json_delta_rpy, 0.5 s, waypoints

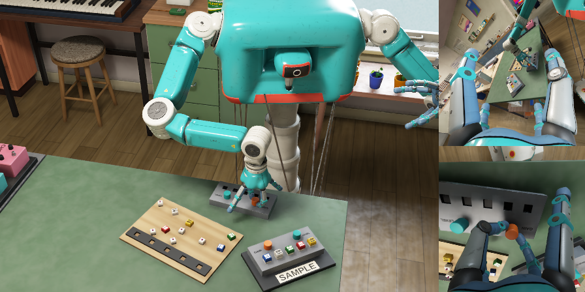R 429 -124 46, -2 1 -100, 87 49 -1, 20, tips 0 -16 123, 86 0 117, 0 17 123, -86 0 117. L 369 284 322, 15 -97 -21, -99 -16 3, 126, tips 0 73 123, 73 0 123, 0 -73 123, -73 0 123. Base. Camera 1543 -213 1125, -79 -1 -62, 1 100 -2

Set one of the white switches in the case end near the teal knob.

{"right": {"position": {"x": 25.9, "y": -49.2, "z": 27.1}, "rotation": {"roll": -0.3, "pitch": -0.4, "yaw": -2.3}, "grip": 0.24, "thumb": {"thumb_x": 0.0, "thumb_y": -6.0, "thumb_z": 0.0}, "index": {"index_x": 9.9, "index_y": 0.0, "index_z": -8.0}, "middle": {"middle_x": 0.0, "middle_y": 4.4, "middle_z": 0.0}, "ring": {"ring_x": -9.9, "ring_y": 0.0, "ring_z": -8.0}}, "left": {"position": {"x": -0.1, "y": 0.0, "z": 0.2}, "rotation": {"roll": 0.0, "pitch": -0.1, "yaw": 0.0}}}
